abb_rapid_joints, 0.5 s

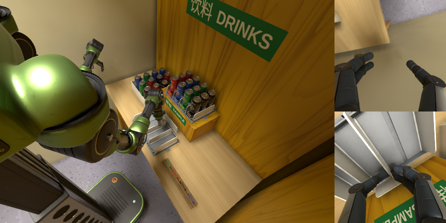R joints -25 21 71 -17 -112 -25, 557 -33 104, 25 11 -96, 63 74 25, 15, tips 0 -17 145, 12 16 146, -12 15 146. L joints 34 26 79 -41 -103 -73, 516 601 212, 19 18 -97, -82 58 -5, 72, tips 0 45 146, 12 -44 146, -12 -44 147. Torso joints 813. Base. Camera 45 -471 1010, 52 38 -77, 65 -76 6
T_ROB_R: MoveAbsJ [-24.9,20.5,71.0,-16.5,-112.3,-25.0], vmax, fine, tool0;
T_ROB_R: g_MoveTo 15.3;
T_ROB_R: Set_thumb [0.0,-16.8,145.2];
T_ROB_R: Set_index [11.5,15.7,146.4];
T_ROB_R: Set_middle [-11.5,15.4,146.4];
T_ROB_L: MoveAbsJ [33.7,25.8,78.7,-40.5,-103.1,-73.1], vmax, fine, tool0;
T_ROB_L: g_MoveTo 72.5;
T_ROB_L: Set_thumb [0.0,45.4,145.7];
T_ROB_L: Set_index [11.5,-44.2,146.4];
T_ROB_L: Set_middle [-11.5,-44.2,146.6];
Set_torso [813.0];
Set_base [0.0,0.0,0.0];

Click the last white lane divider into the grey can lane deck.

T_ROB_R: MoveAbsJ [-20.4,30.9,54.8,5.1,-108.1,22.7], vmax, fine, tool0;
T_ROB_R: Set_thumb [0.0,-17.1,145.3];
T_ROB_R: Set_index [11.5,15.4,146.6];
T_ROB_R: Set_middle [-11.5,15.7,146.5];
T_ROB_L: MoveAbsJ [33.7,25.7,78.9,-40.5,-103.1,-73.2], vmax, fine, tool0;
T_ROB_L: g_MoveTo 72.6;
T_ROB_L: Set_thumb [0.0,45.2,145.5];
T_ROB_L: Set_index [11.5,-44.2,146.3];
T_ROB_L: Set_middle [-11.5,-44.1,146.3];
Set_base [-0.2,0.0,0.0];
